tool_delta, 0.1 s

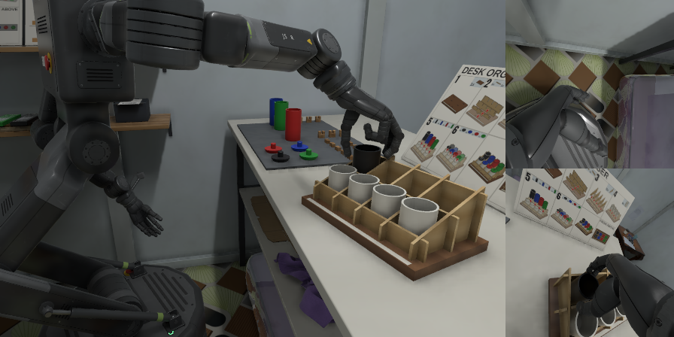R 234 213 683, 6 100 2, 99 -5 -16, 62, tips 15 8 124, 24 85 125, 6 85 125, -10 41 64, -22 39 58. L -376 681 1220, 81 48 -32, 22 -77 -60, 96, tips 15 12 123, 21 -106 124, 4 -106 125, -13 -107 122, -28 -104 102. Base. Camera 1091, 0 34 94, 100 1 0

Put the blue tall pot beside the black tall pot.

R501500498500500500501t500500500i500500500m500500500r500500501l500500500 L500500500t500500500i500500500m500500500 B500500500
